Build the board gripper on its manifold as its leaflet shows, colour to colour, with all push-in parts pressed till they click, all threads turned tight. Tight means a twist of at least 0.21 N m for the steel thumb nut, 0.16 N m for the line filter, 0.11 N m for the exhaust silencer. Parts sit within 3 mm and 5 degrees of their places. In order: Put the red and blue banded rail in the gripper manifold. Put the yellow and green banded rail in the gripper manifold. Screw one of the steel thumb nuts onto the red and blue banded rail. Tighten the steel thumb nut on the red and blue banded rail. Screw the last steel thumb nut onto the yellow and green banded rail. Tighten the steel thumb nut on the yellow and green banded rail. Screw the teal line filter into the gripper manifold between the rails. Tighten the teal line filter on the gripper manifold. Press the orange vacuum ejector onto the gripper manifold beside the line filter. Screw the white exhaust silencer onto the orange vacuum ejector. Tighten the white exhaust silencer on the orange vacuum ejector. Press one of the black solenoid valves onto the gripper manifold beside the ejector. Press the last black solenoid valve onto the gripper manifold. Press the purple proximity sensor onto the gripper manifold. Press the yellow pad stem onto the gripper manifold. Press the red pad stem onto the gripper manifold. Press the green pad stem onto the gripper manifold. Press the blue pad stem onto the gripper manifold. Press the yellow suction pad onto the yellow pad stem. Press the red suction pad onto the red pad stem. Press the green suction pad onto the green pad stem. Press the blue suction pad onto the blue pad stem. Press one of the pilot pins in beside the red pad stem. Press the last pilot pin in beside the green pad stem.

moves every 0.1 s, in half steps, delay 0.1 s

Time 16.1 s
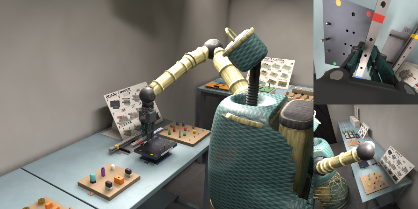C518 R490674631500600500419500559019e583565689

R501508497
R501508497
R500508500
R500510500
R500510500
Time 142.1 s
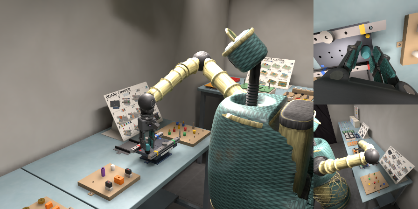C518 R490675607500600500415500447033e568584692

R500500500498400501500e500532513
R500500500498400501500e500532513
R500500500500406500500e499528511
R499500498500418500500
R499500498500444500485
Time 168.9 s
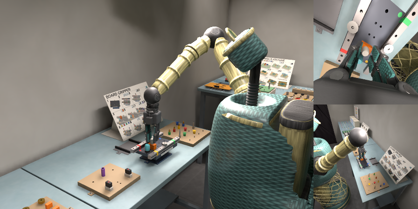C518 R496669615500600500594500466027e580547673

R498500501498404501500e503550545
R500500500500394500500e502556547
R500500500500394500500e502552541
R500502500500394500500e500548535
R499502498500392500500e499546532
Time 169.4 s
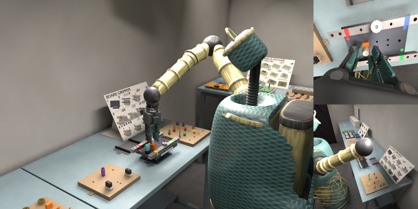C518 R496669615500600500584500555027e581560684

R499500498500392500500e499544530
R500500500500392500500
R500500500501394502500e499538523
R499500498501398502500
R501502497500398500500e498538520
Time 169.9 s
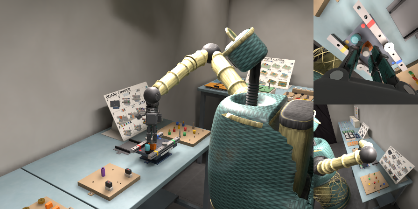C518 R496669615500600500497500600027e581572692

R499502498500398500500
R500500500500398500500e499536517
R500500500500398500500
R500500500500400500500e498532515
R499500498500398500500
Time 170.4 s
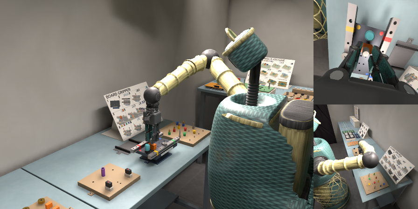C518 R496669615500600500416500554027e580581696

R499502498500398500500e498532515
R500500500501398502500
R500500500501398502500e499528511
R500500500500398500500
R499500498500398500500e497530509
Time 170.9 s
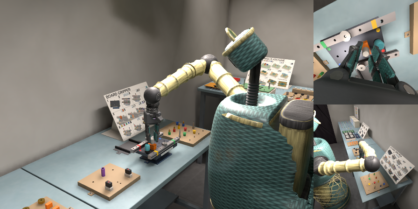C518 R496669615500600500408500461027e580589700

R499500498500398500500
R500500500500398500500e496526508
R500500500500396500500
R499500498500402500500e499524509
R499502498500414500500
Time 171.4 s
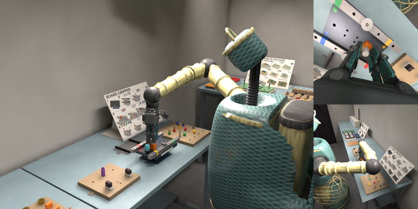C518 R496669615500600500480500402027e579596702

R500500500500434500485e497518503
R500500500500466500500
hold
hold
hold
R499500498500500500494
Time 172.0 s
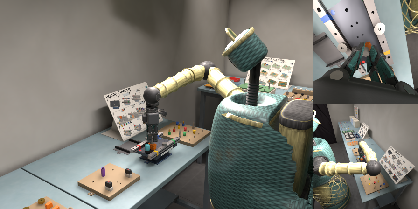C518 R496669615500600500520500402017e578599703

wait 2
R499500498500524500500
R499500498500550500500
R501500497500574500500e503486497
R501500497500592500500
R499500498500600500500e503480495
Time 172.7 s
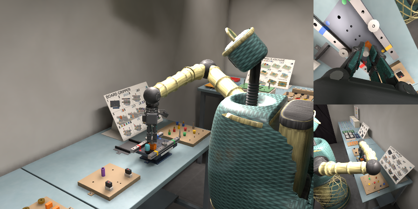C518 R496669615500600500486500401017e579597702

R499500498500602500500
R499500498500602500500e502478493
R499500498500602500500
R499500498499602498500e502476493
R499500498499602498500
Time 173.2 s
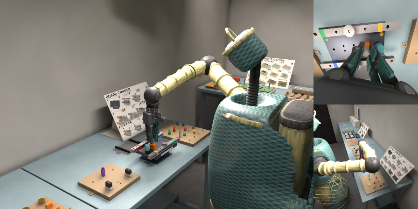C518 R496669615499600500411499455017e580590700

R501500497500602500500e501474489
R501500497500604500500
R499500498499604498500e501474489
R499500498499602498500
R501500497499602498500e500470485
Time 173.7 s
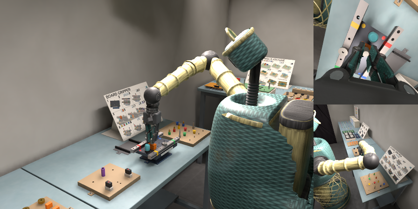C518 R496669615499600500413500549017e580583697

R501500497499602498500e500472485
R501500497499602498500e500470485
R501500497499602498500
R501500497499604498500e500464481
R501500497499604498500e500468481
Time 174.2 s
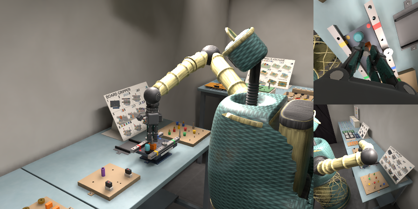C518 R496669615499600500492500600017e580573693

R501500497499606498500e499464477
R501500497499608498500
R501500497499606498500e499458471
R501500497500608500500e499460471
R501500497500606500500
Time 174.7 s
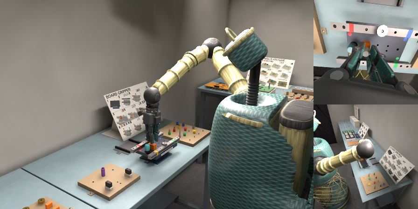C518 R496670615500600500580500560017e581563686

R501500497499608498500e496452461
R501500497499604498500
R501500497499588498500e496458461
R501500497501566497500
R501500497501534497500e497486484
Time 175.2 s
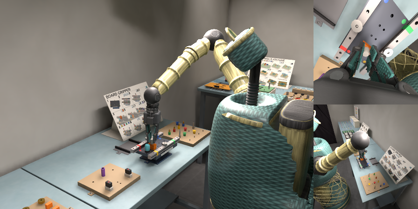C518 R496670615499600499595500469017e580550676

R501500497500510500500
hold
hold
R501500497500500500510
R501500497500496500509
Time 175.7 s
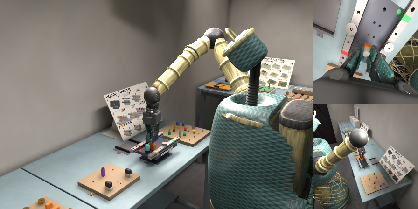C518 R496670615500600500589500455017e580548674

R501500497500476500500
R500500500500452500500e501526525
R498500501500424500500
R498500501500402500500e501548544
R499500498500394500500e502554546
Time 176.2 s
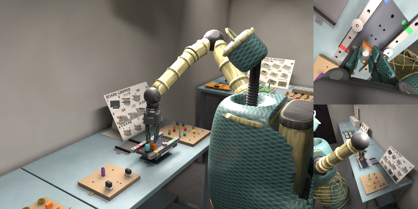C518 R496670615500600500599500488026e580553678

R500502500500394500500e500552540
R500500500500394500500e500548534
R499500498500392500500
R499500498500392500500e500542527
R500500500500392500500e498544528
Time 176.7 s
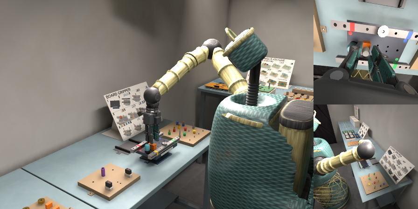C518 R496670615500600500563500578026e580566688

R500502500500394500500e500542527
R500500500500398500500
R499500498501398502500e499534517
R499500498501398502500e498538520
R500500500500398500500
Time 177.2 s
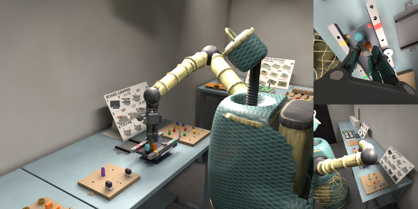C518 R496670615500600500469500595026e580576694

R500500500500398500500e498532513
R499500498500398500500
R499500498500398500500e498532513
R500500500500398500500
R500502500500396500500e497530511
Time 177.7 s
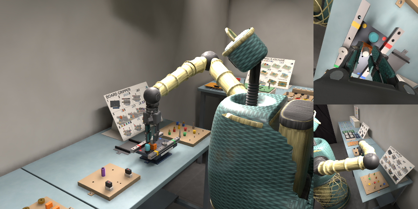C518 R496669615500600500404500528026e580585698

R499500498501396502500e497532511
R500500500501400502500
R500500500500398500500e499526511
R499500498500398500500
R499500498500398500500e496526508
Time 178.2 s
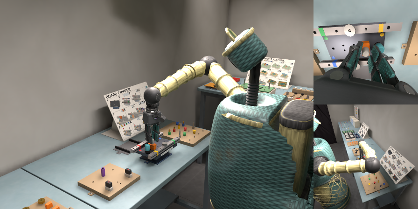C518 R496670615500600500423500436026e579593701

R500500500500396500500
R500500500500400500500e498524507
R499500498500414500500
R499500498500434500485e500516506
R502500499500466500500
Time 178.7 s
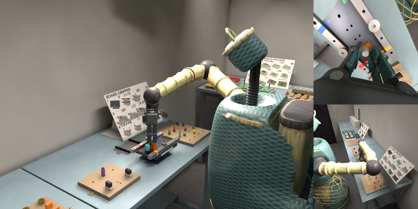C518 R496670615500600500504500400026e578598702

hold
R499500498500500500500
hold
hold
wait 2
R499500498500522500500
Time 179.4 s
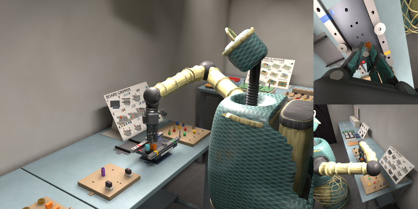C518 R496670615500600500519500402017e578600703

R499500498500548500500e501490497
R499500498500574500500
R499500498500594500500e503482495
R499500498500602500500
R499500498500602500500e503478495
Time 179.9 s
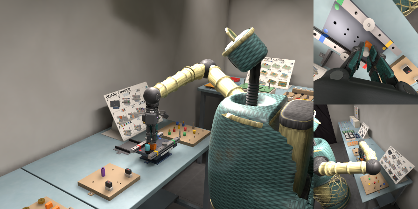C518 R496670615500600500468500405017e579596702

R499500498500602500500
R499500498500602500500e502478493
R499500498500602500500
R499500498500602500500e501476491
R499500498500602500500
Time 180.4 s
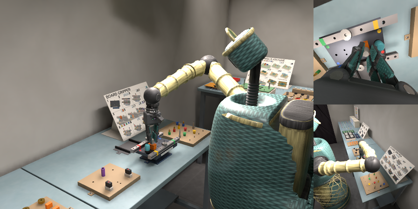C518 R496670615500600500404500474017e579589700

R499500498499604498500e501474489
R499500498499604498500
R499500498500602500500e501474489
R499500498500602500500
R499500498499602498500e500470487
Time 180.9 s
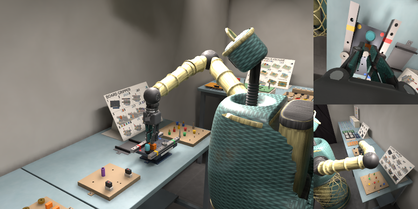C518 R496670615500600500424500565017e580582697

R499500498499602498500
R499500498500602500500e502470485
R499500498500604500500
R499500498500606500500e500466479
R499500498500606500500
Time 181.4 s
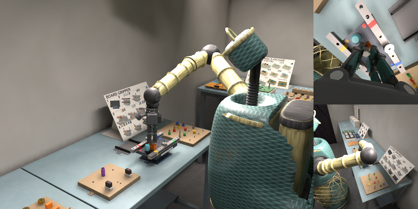C518 R496670615500600500511500599017e580572692

R499500498500606500500e501462477
R499500498499608498500
R499500498499608498500e499458471
R499500498500606500500
R499500498500608500500e497452463
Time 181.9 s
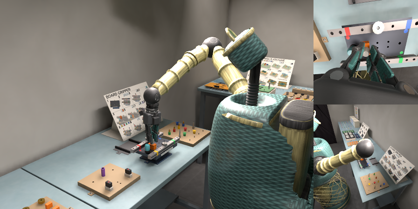C518 R496670615500600500590500543017e580562685

R499500498500604500500e497456463
R499500498499588498500
R499500498499566498500e497468470
R499500498502536499500
hold
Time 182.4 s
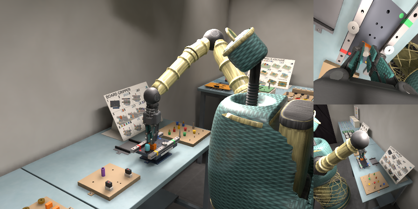C518 R496670615500600499591500459017e580550676

hold
R499500498500500500510
R499500498500496500500
R499500498500476500500e501516516
R500500500500452500500
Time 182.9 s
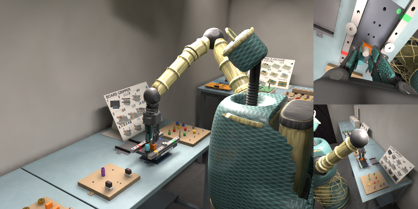C518 R496670615500600500589500455027e580549674

R501500502500426500500e502540535
R500500500500404500500
R497500499500394500500e502550541
R499500498500392500500
R500502500500392500500e500548535
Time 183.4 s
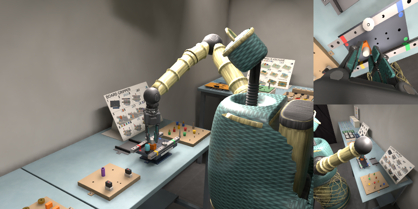C518 R496670615500600500596500527027e580559683

R499500498500392500500
R500500500500394500500e501544529
R499500498500394500500
R500502500500394500500e499542525
R500500500500396500500
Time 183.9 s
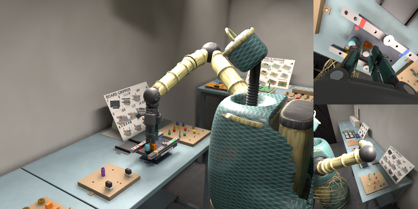C518 R496670615500600500528500596027e580571691

R500500500500398500500e500536519
R499500498500398500500
R499502498500398500500e500534519
R499500498499398503500
R502500499500398500500e501532516
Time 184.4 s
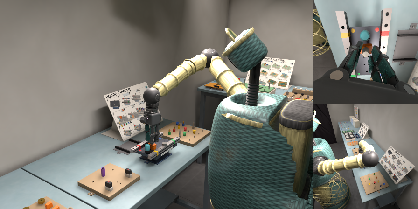C518 R496670615500600500436500576027e580581696

R502500499500396500500
R499502498500398500500e497530511
R500500500501398502500
R500500500500398500500e499526511
R500500500500396500500e497530509
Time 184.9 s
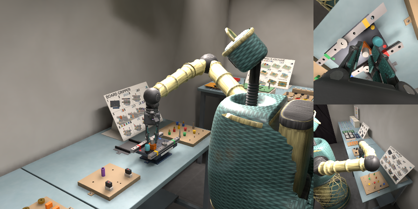C518 R496670615500600500401500490027e579589699

R499500498500398500500e497530509
R499500498501398502500
R499500498501396502500e499524509
R500500500500398500500
R500500500500402500500e498524507
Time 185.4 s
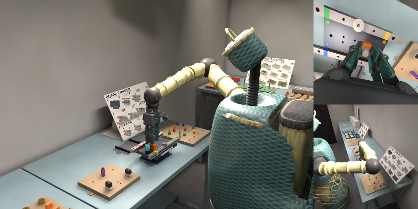C518 R496670615499600500453500412027e579596702

R500500500500414500500
R499500498500436500484e497516503
R499500498500466500500
R500500500
hold
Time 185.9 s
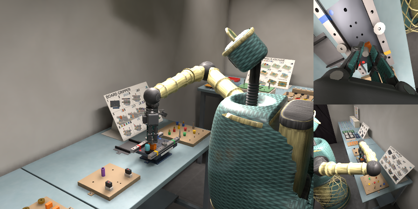C518 R496670615500600500519500402017e578600703

hold
hold
hold
R501498497500522500490
R501498497500548500500e501490497
R499498498500574500500
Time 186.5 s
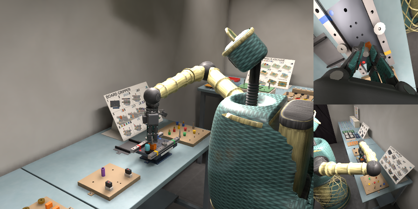C518 R496670615500600500513500401017e578600703

R499498498500594500500e500480494
R499498498500602500500
R499498498499604498500e503478495
R499498498499604498500
R499498498500602500500e501476491
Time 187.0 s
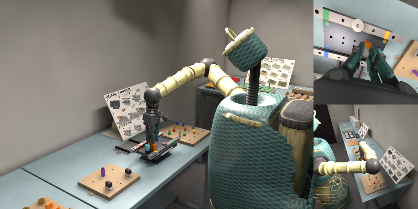C518 R496670615500600500434500425017e579594701

R499498498500602500500
R499498498499602498500e501476491
R499498498499602498500
R499498498500602500500e501474491
R499498498500602500500
